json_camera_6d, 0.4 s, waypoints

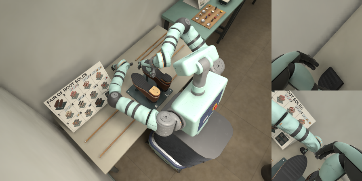R 55 -114 1012, 1 47 88, -75 -58 32, 71, tips 12 -3 104, 18 81 105, 3 81 105. L -144 -146 1342, 1 48 88, 74 59 -33, 59, tips 13 -4 105, 17 -75 105, 4 -75 105. Base. Camera 1158, -1 -47 -88
{"right": {"position": [0.055, -0.114, 1.012], "rotation": [-0.658, 0.665, -0.353, -0.753, -0.577, 0.316], "gripper": 0.071, "thumb": [0.012, -0.003, 0.104], "index": [0.018, 0.081, 0.105], "middle": [0.003, 0.081, 0.105]}, "left": {"position": [-0.144, -0.146, 1.342], "rotation": [0.674, -0.652, 0.347, 0.739, 0.591, -0.325], "gripper": 0.059, "thumb": [0.013, -0.004, 0.105], "index": [0.017, -0.075, 0.105], "middle": [0.004, -0.075, 0.105]}, "base": [0.000, 0.000, 0.000]}

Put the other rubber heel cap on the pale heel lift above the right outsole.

{"right": {"position": [0.054, -0.114, 1.012], "rotation": [-0.658, 0.666, -0.352, -0.753, -0.577, 0.316], "gripper": 0.070, "thumb": [0.013, -0.003, 0.104], "index": [0.018, 0.080, 0.105], "middle": [0.003, 0.081, 0.105]}, "left": {"position": [-0.146, -0.129, 1.372], "rotation": [0.674, -0.652, 0.347, 0.738, 0.590, -0.326], "gripper": 0.059, "thumb": [0.013, -0.004, 0.105], "index": [0.017, -0.075, 0.105], "middle": [0.004, -0.075, 0.105]}, "base": [0.000, 0.000, 0.000]}
